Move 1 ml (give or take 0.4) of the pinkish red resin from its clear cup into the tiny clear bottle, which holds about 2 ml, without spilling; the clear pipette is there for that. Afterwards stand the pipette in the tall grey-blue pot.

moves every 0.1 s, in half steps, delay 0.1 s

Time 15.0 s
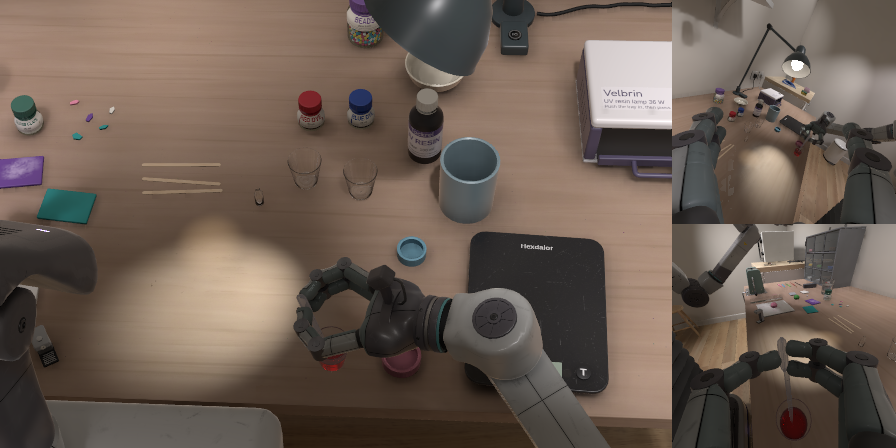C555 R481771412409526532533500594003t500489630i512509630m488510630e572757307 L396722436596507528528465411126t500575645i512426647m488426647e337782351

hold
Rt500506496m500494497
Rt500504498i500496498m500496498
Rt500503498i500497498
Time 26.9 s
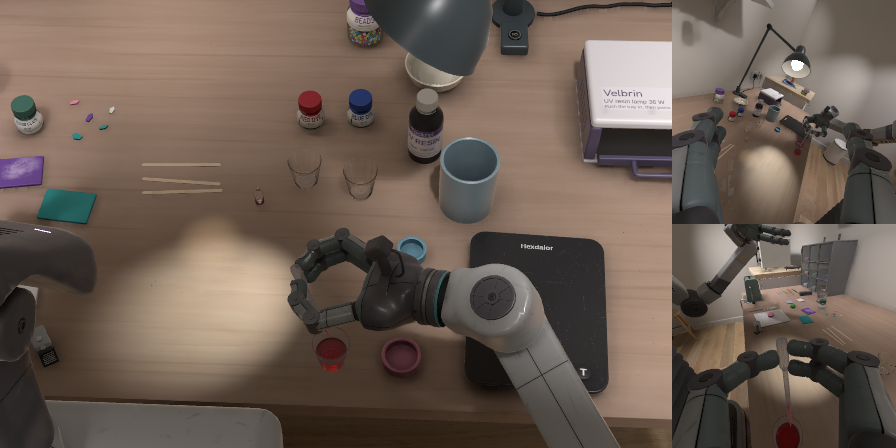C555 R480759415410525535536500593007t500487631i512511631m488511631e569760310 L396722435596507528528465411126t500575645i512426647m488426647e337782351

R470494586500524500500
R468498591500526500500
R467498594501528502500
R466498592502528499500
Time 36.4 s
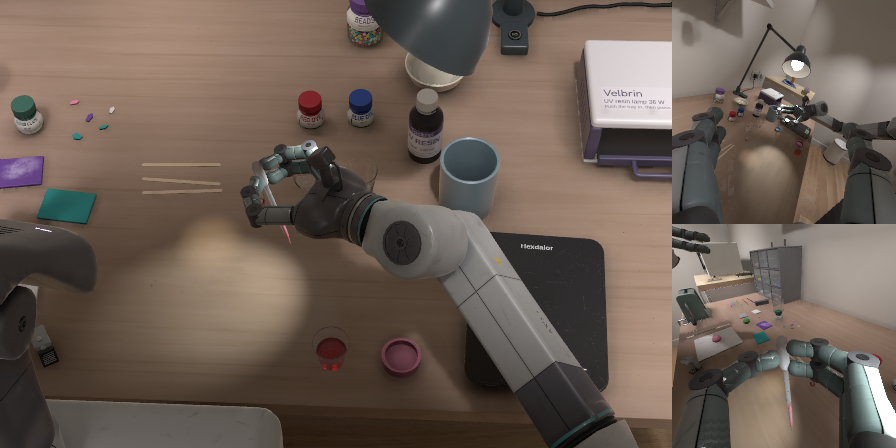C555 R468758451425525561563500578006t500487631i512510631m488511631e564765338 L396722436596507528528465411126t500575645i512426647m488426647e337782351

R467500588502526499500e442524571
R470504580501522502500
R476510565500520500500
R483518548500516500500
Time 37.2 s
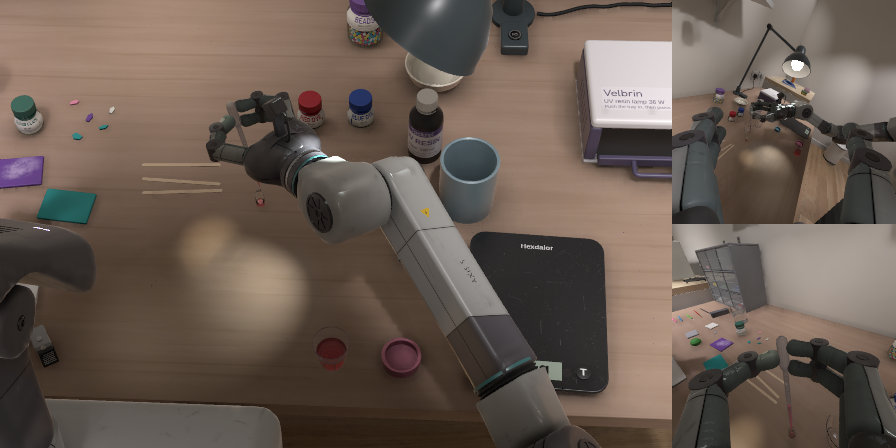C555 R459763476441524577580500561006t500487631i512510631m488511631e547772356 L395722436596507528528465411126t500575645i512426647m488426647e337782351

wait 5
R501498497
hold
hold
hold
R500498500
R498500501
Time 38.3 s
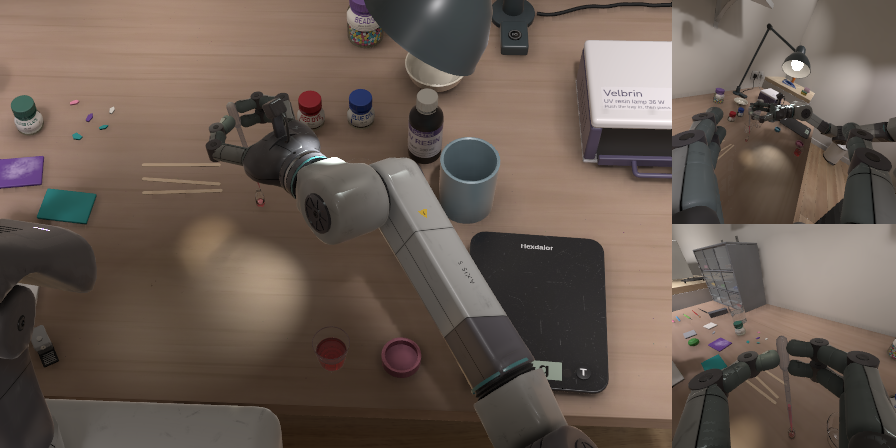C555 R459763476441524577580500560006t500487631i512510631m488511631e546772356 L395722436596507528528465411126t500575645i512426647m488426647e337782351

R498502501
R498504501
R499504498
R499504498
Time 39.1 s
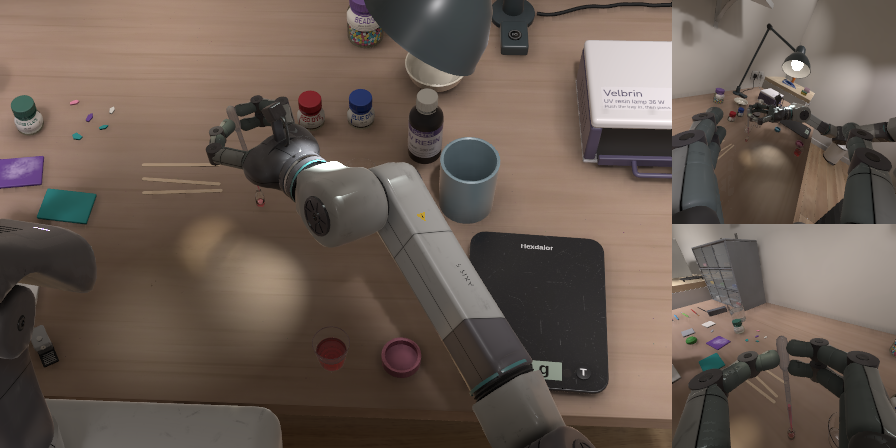C555 R459766477441524577580500560006t500487631i512510631m488511631e546773356 L395722436596507528528465411126t500575645i512426647m488426647e337782351

hold
hold
R500498500t500504497i500497498m500497499
Rt500507495i500495497m500495498
Rt500510494i500492496m500492497
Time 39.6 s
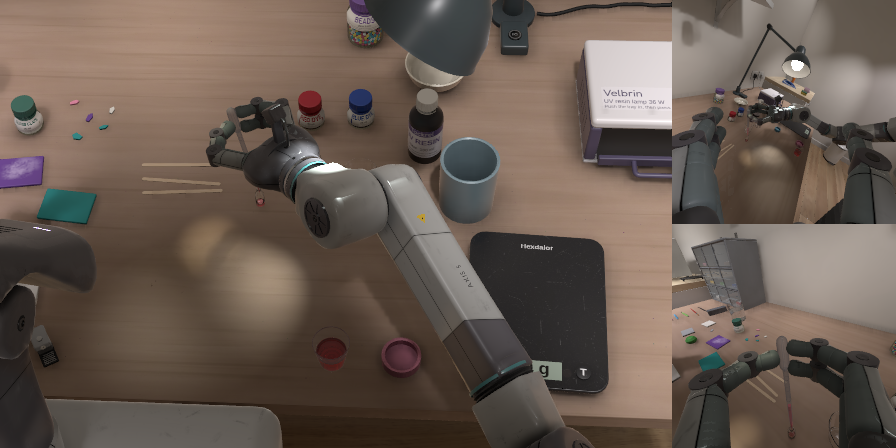C555 R459767477441524577580500560006t500488630i512510631m488511631e546773356 L395722436596507528528465411126t500575645i512426647m488426647e337782351

Rt500509494
Rt500506497i500495498m500495498
Rt500505497i500496498
hold
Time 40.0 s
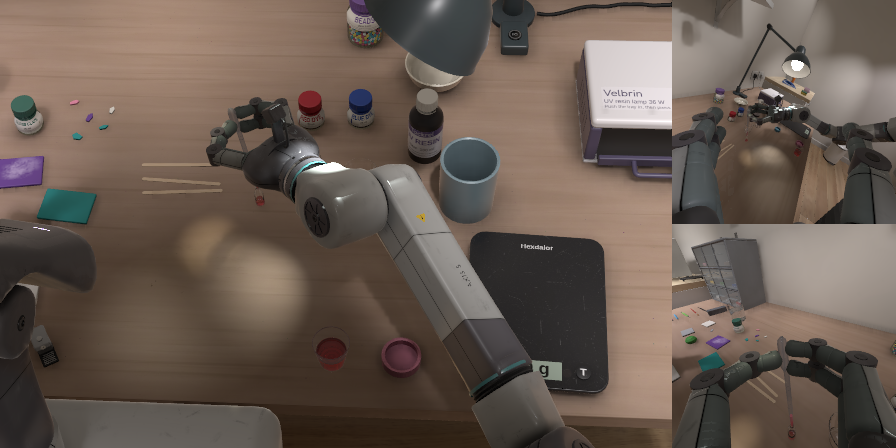C555 R459767477441524577580500560003t500490629i512509630m488509631e546773356 L395722436596507528528465411126t500575645i512426647m488426647e337782351

hold
R499494498
R499490498
R499482498
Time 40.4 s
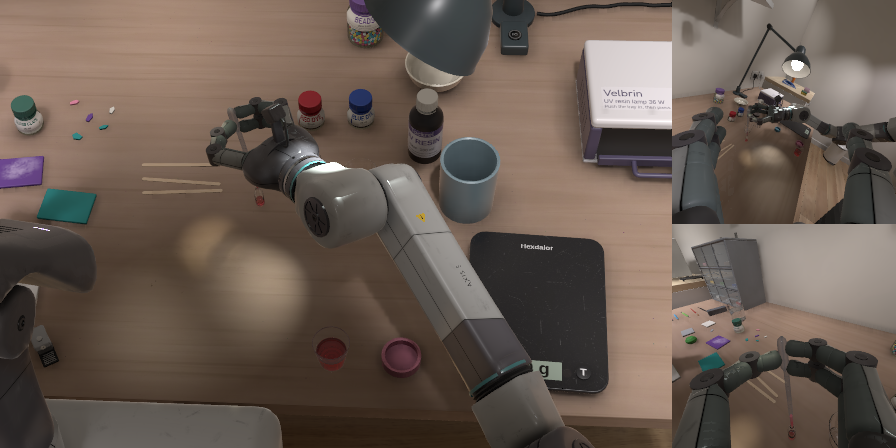C555 R458766477441524577580500560003t500489629i512509630m488509631e546773356 L395722436596507528528465411126t500575645i512426647m488426647e337782351

R503476497
R518470490502502499500
R538468481503502501500
R563474468503502503500
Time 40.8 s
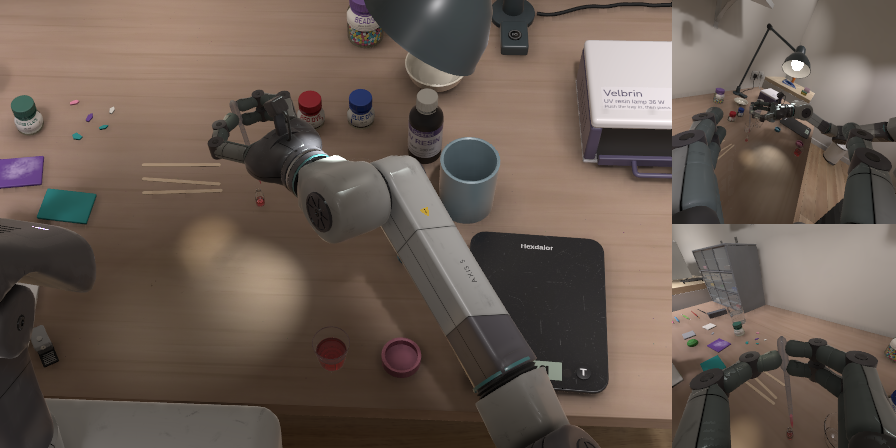C555 R461762476442524578580500560003t500489629i512509630m488509631e547772356 L395722436596507528528465411126t500575645i512426647m488426647e337782351

R584484461505502502500e563476444
R595488457506502504500e570468434
R600490453506500504500m500495497e573458429
R598490454506500504500t500507496i500495497m500494496e562460428
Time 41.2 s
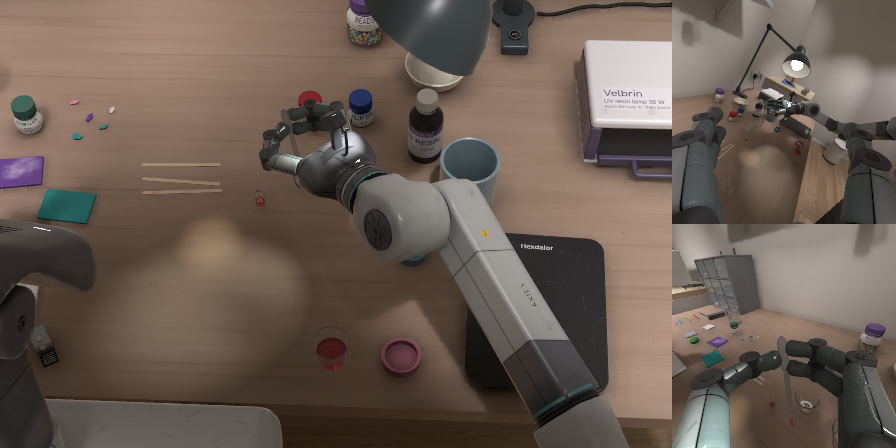C555 R478759468443520579581500559003t500489629i512509630m488509631e559767345 L396722435596507528528465411126t500575645i512426647m488426647e337782351

R600490457508502504500i500494497m500493496e543474422
R596486461508502504500t500508495e515498421
R595480468506502504500
R592474477506502506500
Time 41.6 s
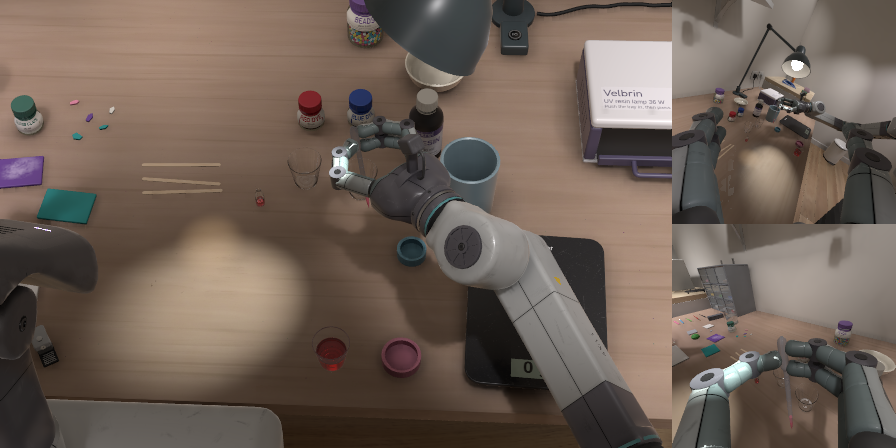C555 R499756460443515581581499558002t500490629i512509630m488509631e569761329 L396722436596507528528465411126t500575645i512426647m488426647e337782351

R590468486506502506500
R586466492506500504500
R585464494505500502500
R577466501505502502500
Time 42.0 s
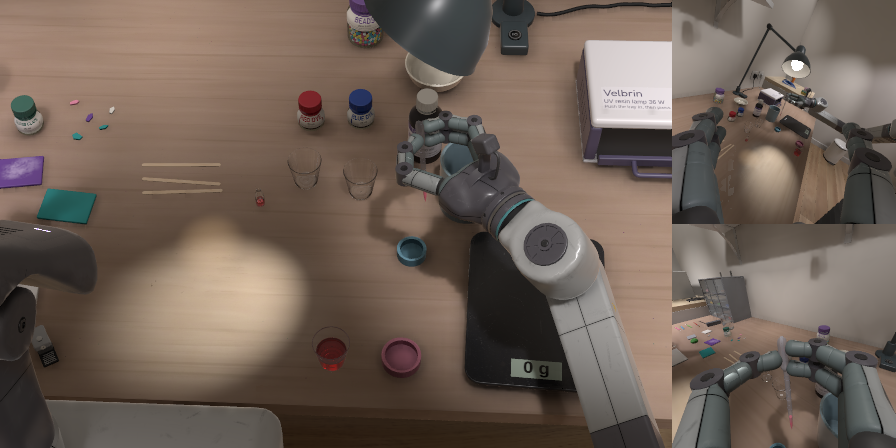C555 R518750457443510581582500558002t500490629i512509630m488509631e567765320 L396722436596507528528465411126t500575645i512426647m488426647e337782351

R564472514505502502500
R541480539
R521490556
R507502563497502499500
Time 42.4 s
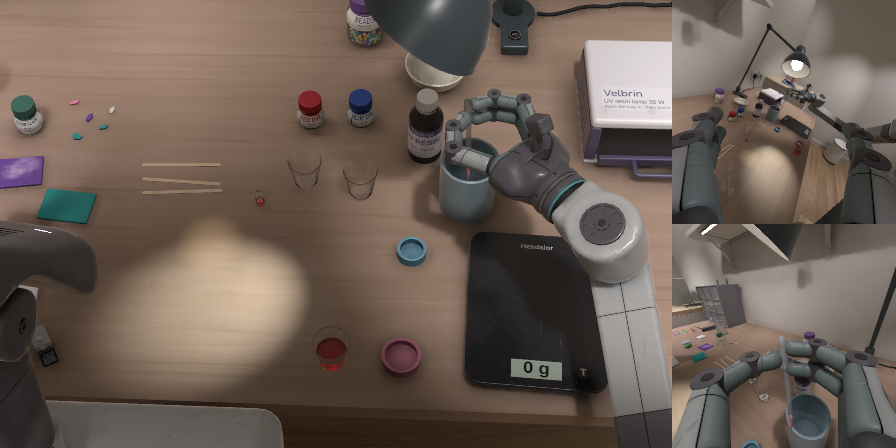C555 R529746463443507582582500557002t500490629i512509630m488509631e566766322 L396722435596507528528465411126t500575645i512426647m488426647e337782351

R498516556494502496500
R495534540489500491500
R491548524483500487500
R491558516478500486500
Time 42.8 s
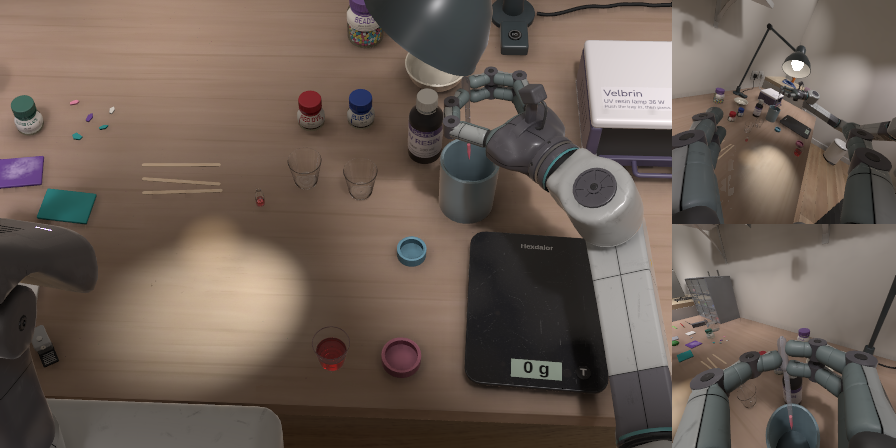C555 R529751474444514581582500557002t500490629i512509630m488509631e566764333 L396722436596507528528465411126t500575645i512426647m488426647e337782351

R491562511478500484500
R492560509480500486500
R493554504483500489500
R496544501489500493500
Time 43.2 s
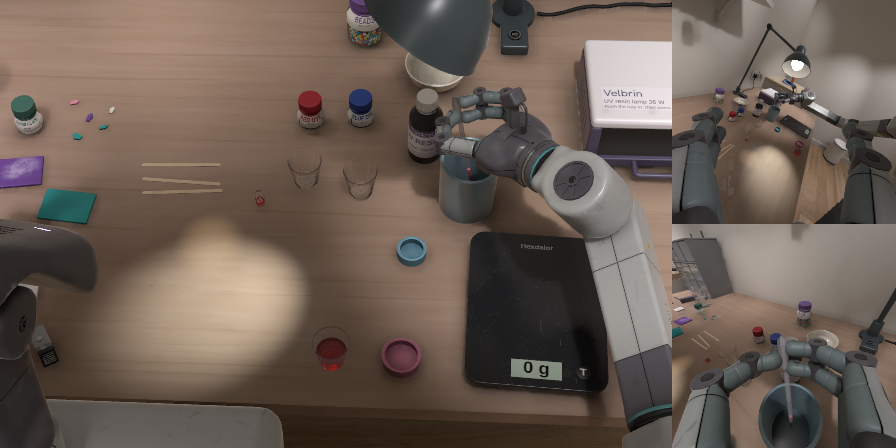C555 R528765476446531578582500557002t500490629i512509630m488509631e570758337 L396722436596507528528465411126t500575645i512426647m488426647e337782351

R499532496494500496500
R501522496
R501512496t500507496m500493495
hold
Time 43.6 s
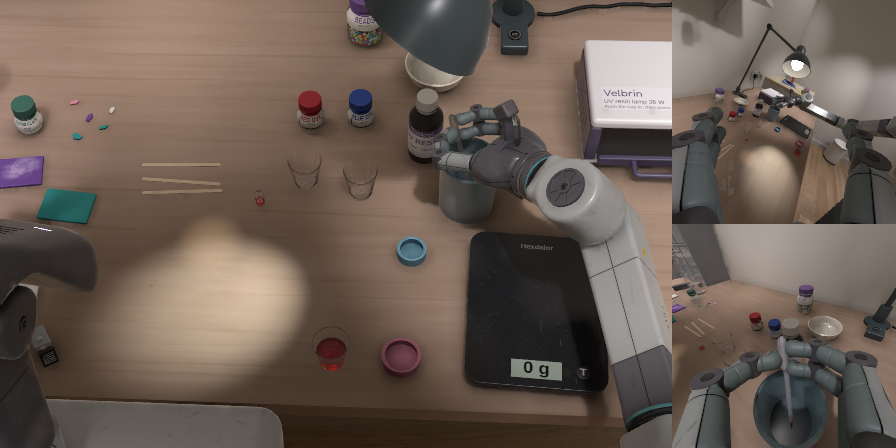C555 R528772476447536577582500557002t500490629i512509630m488509631e570758338 L396722436596507528528465411126t500575645i512426647m488426647e337782351

hold
hold
hold
hold
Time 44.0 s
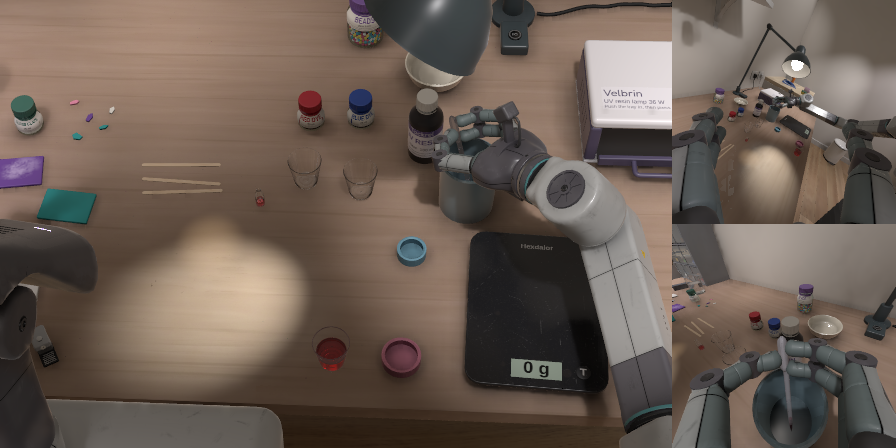C555 R528772476447536577582500557002t500490629i512509630m488509630e569759338 L396722436596507528528465411126t500575645i512426647m488426647e337782351

R497496497
hold
hold
hold
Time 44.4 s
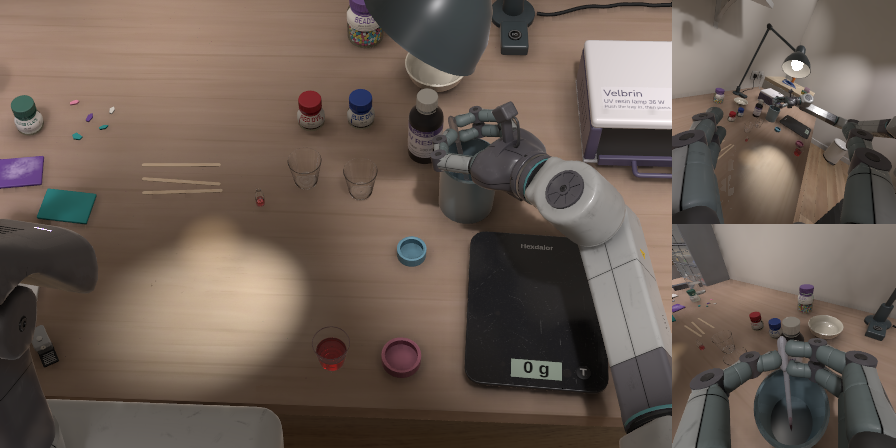C555 R527772476447536577582500557002t500490629i512509630m488509630e569759338 L396722436596507528528465411126t500575645i512426647m488426647e337782351

Rt500503498i500497498m500496498
R499498498t500501500i500499500m500499500
Rt500499500i500501500m500501500
Rt500499500i500502500m500502500
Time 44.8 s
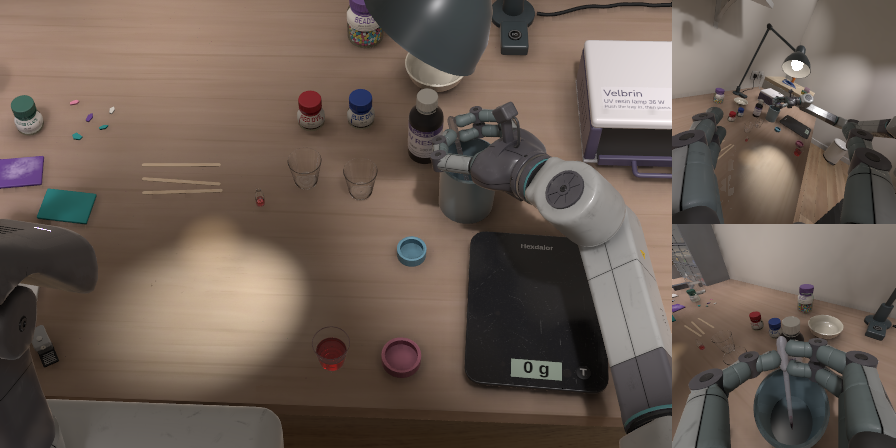C555 R527772476447536577582500557005t500488630i512510631m488510631e569759338 L396722436596507528528465411126t500575645i512426647m488426647e337782351

Rt500498499i500502499m500502499
Rt500498499i500502499m500502499
Rt500491500i500509499m500508499
Rt500486500i500514500m500513500
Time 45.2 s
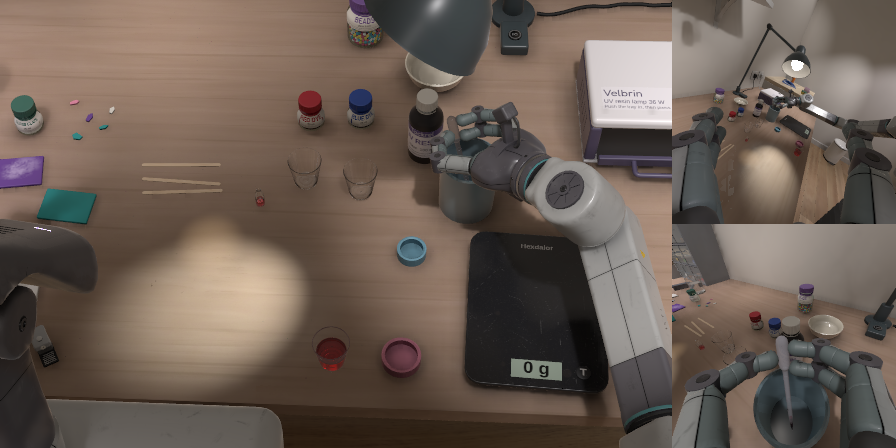C555 R527772476447536577582500557010t500485629i512512630m488513630e569759338 L396722436596507528528465411126t500575645i512426647m488426647e337782351

Rt500486500i500514501m500514501
Rt500492500
Rm500505500
Rt500499500i500502500
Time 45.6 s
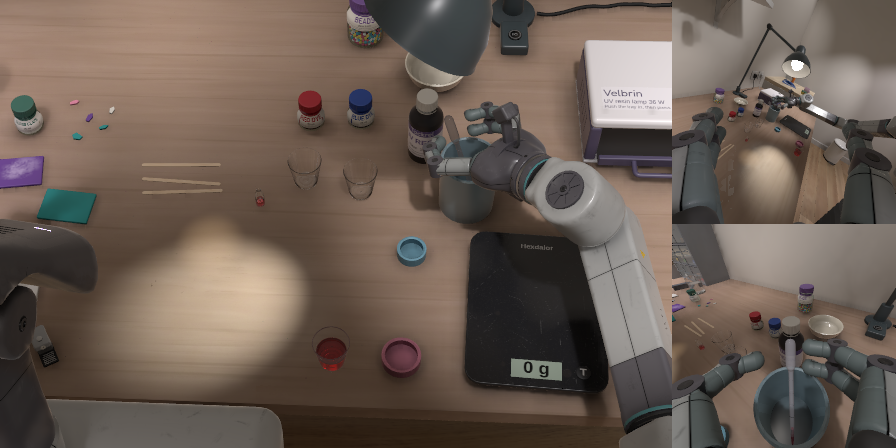C555 R527772476447536577582500557038t500472630i512526631m488527631e569759338 L396722436596507528528465411126t500575645i512426647m488426647e337782351

hold
hold
hold
hold
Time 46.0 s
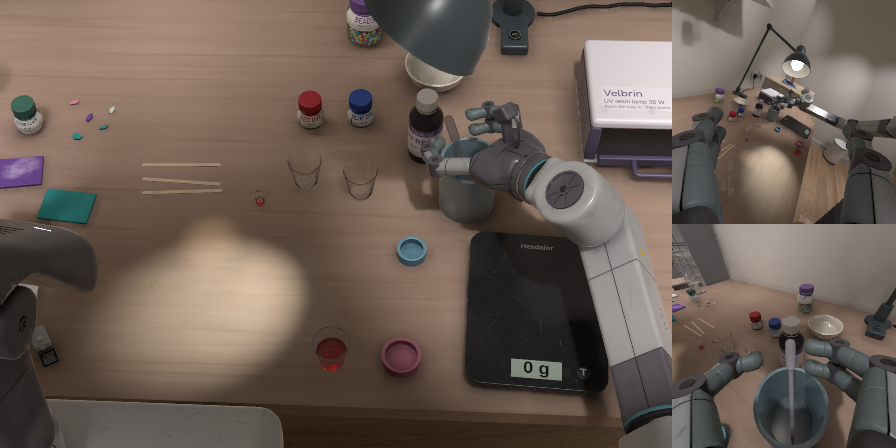C555 R527772476447536577582500557040t500471630i512528631m488528631e569759338 L396722436596507528528465411126t500575645i512426647m488426647e337782351

hold
hold
R501494496
R505490490
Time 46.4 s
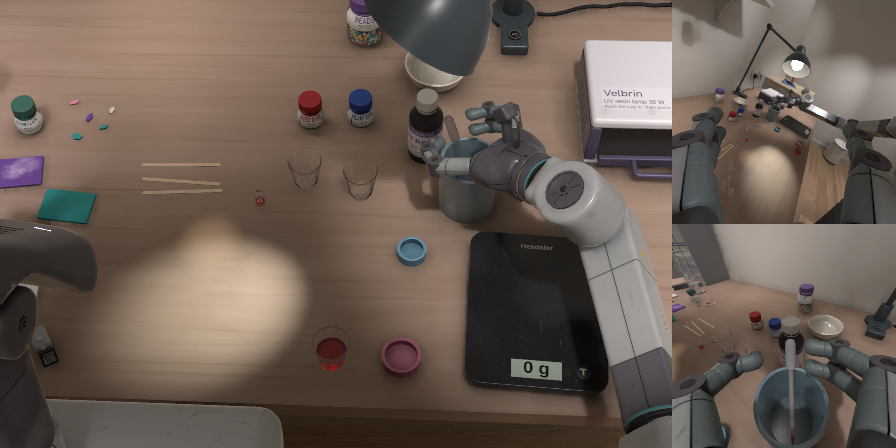C555 R527772476447536577582500557040t500471630i512528631m488528631e569759338 L396722436596507528528465411126t500575645i512426647m488426647e337782351

R512484479
R521476468
R525466462
R524458460
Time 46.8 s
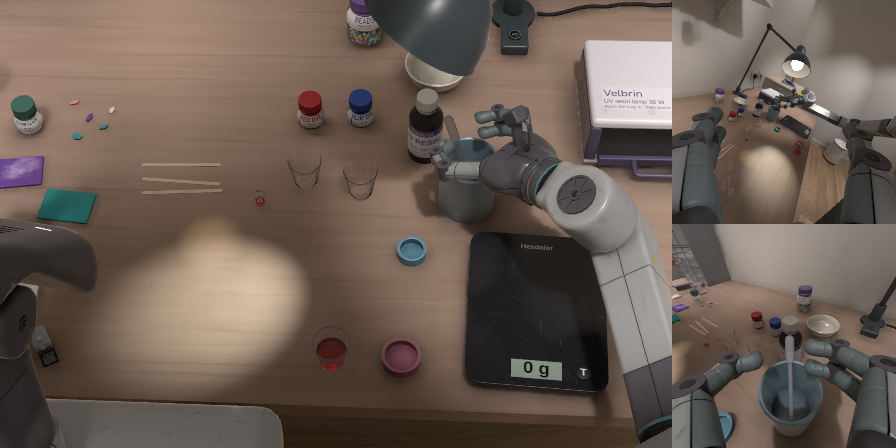C555 R531769472447536577582500557040t500471630i512528631m488528631e572757334 L396722436596507528528465411126t500575645i512426647m488426647e337782351

R523450463e528462469
R522440465
R519436468
R516436471
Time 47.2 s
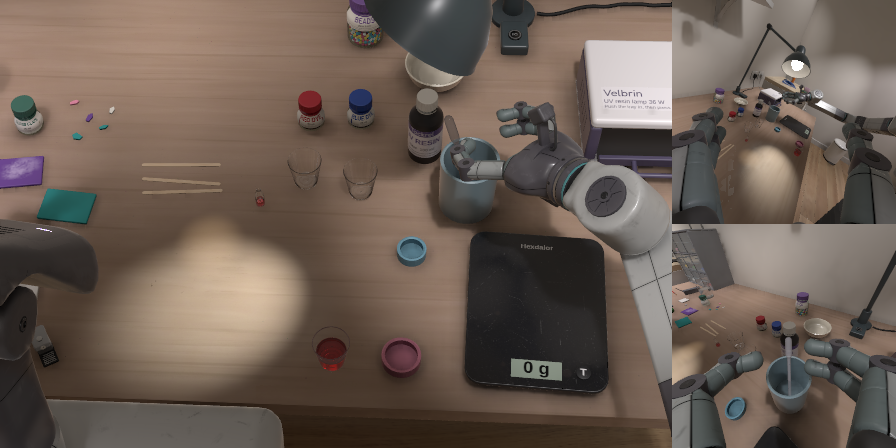C555 R536759464447536577582500557040t500471630i512528631m488528631e578749327 L396722436596507528528465411126t500575645i512426647m488426647e337782351

R515442476
R511458482
R504476488
R500488494
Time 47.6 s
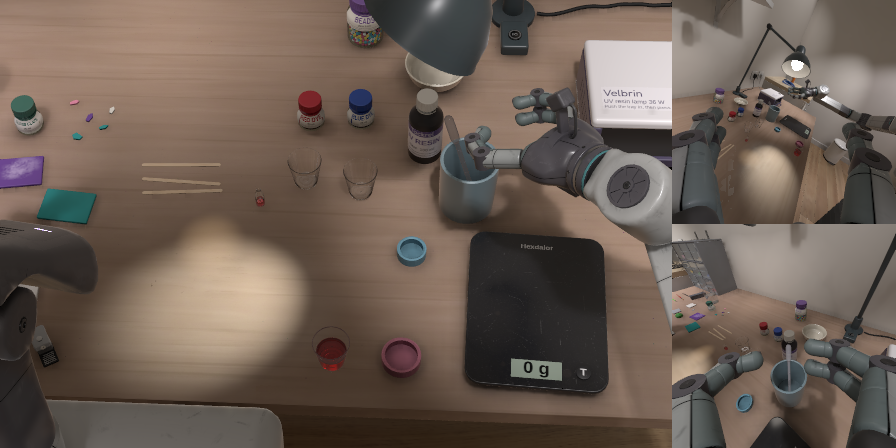C555 R539749460447536577582500557040t500471630i512528631m488528631e581742323 L396722436596507528528465411126t500575645i512426647m488426647e337782351

hold
hold
hold
hold
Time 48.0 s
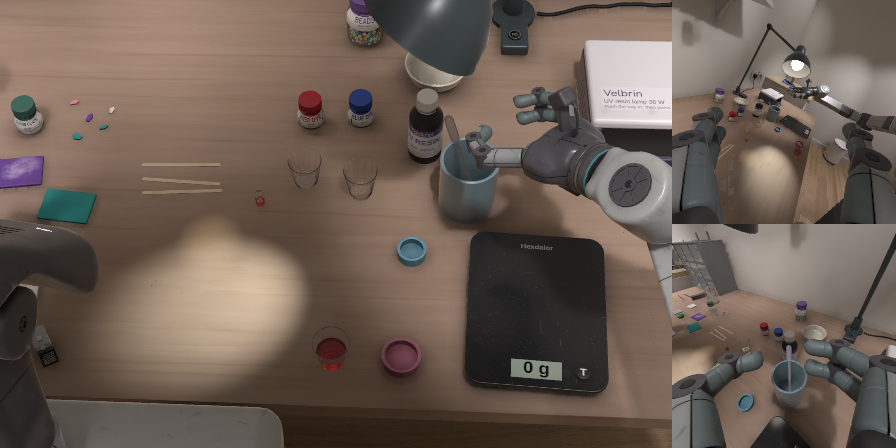C555 R539748460447536577582500557040t500471630i512528631m488528631e581741322 L396722436596507528528465411126t500575645i512426647m488426647e337782351

hold
hold
hold
hold
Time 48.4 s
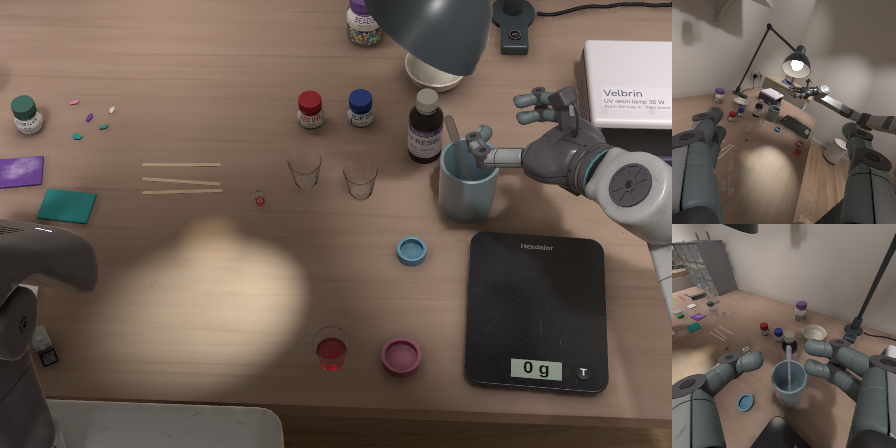C555 R539748460447536577582500557040t500471630i512528631m488528631e581741322 L396722436596507528528465411126t500575645i512426647m488426647e337782351

hold
hold
hold
hold
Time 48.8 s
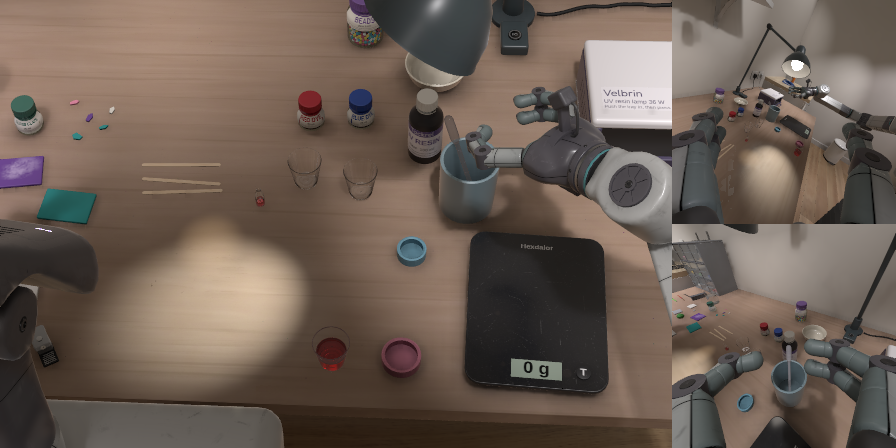C555 R539748460447536577582500557040t500471630i512528631m488528631e581741322 L396722436596507528528465411126t500575645i512426647m488426647e337782351

hold
hold
hold
hold
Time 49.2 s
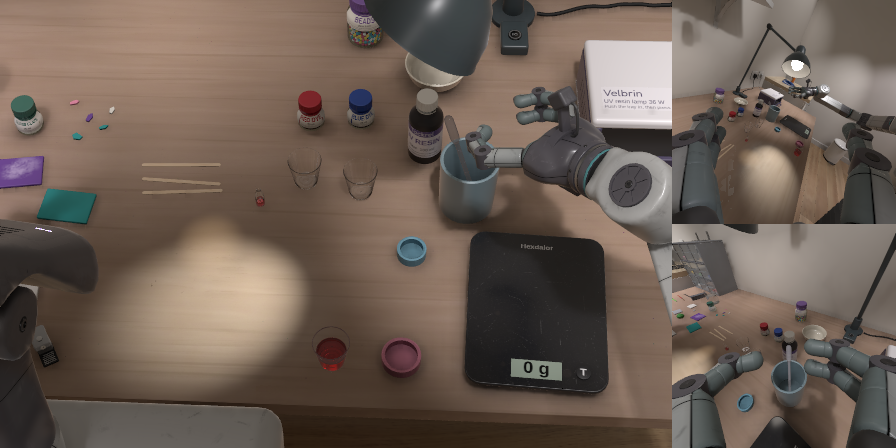C555 R539748460447536577582500557040t500471630i512528631m488528631e581741322 L396722436596507528528465411126t500575645i512426647m488426647e337782351

done
